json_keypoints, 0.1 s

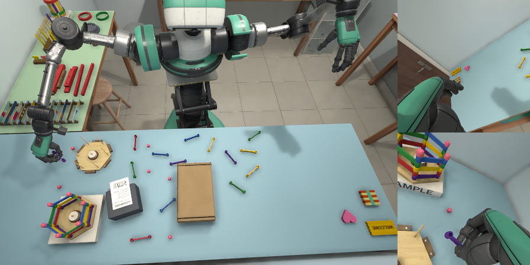R 400 -671 88, -4 4 -100, 79 -62 -5, 0, tips 16 38 124, 22 54 122, 4 52 123, -12 53 120, -28 66 109. L 359 458 400, 1 0 -100, -100 0 -1, 96, tips 15 12 123, 21 -106 124, 4 -106 125, -13 -107 122, -28 -104 102. Base. Camera 847 -149 912, -47 11 -88, 21 98 1
{"right": {"points": [403.9, -675.9, 208.3, 391.7, -665.1, 89.0, 407.5, -677.5, 87.9], "thumb": [16.3, 37.8, 124.5], "index": [21.6, 53.9, 122.5], "middle": [3.7, 51.7, 122.8], "ring": [-12.2, 52.9, 120.0], "little": [-27.6, 65.8, 109.3]}, "left": {"points": [357.5, 458.5, 519.9, 300.8, 458.3, 399.2, 416.8, 458.3, 400.5], "thumb": [15.1, 12.0, 123.1], "index": [21.1, -105.7, 124.2], "middle": [4.0, -106.2, 125.3], "ring": [-12.5, -106.9, 121.6], "little": [-28.1, -104.4, 102.2]}, "base": [0.0, 0.0, 0.000]}

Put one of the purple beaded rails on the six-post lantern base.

{"right": {"points": [413.2, -654.9, 236.6, 399.8, -638.2, 118.1, 413.2, -652.9, 116.2], "thumb": [15.7, 43.6, 122.3], "index": [21.0, 51.0, 121.0], "middle": [3.7, 47.7, 121.8], "ring": [-12.1, 52.7, 119.9], "little": [-27.5, 66.1, 109.3]}, "left": {"points": [357.9, 458.1, 520.0, 301.2, 457.9, 399.5, 417.1, 457.8, 400.6]}}
